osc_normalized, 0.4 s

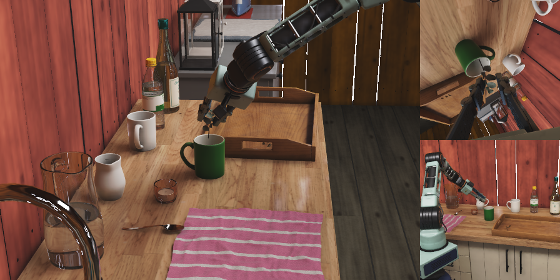R 669 237 174, 62 -40 -67, 75 55 37, 29. Camera -139 1568 732, 48 -79 -37, -86 -51 -2

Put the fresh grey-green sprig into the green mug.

[0.079, -0.093, 0.039, -0.393, -0.043, 0.225, 0.59]
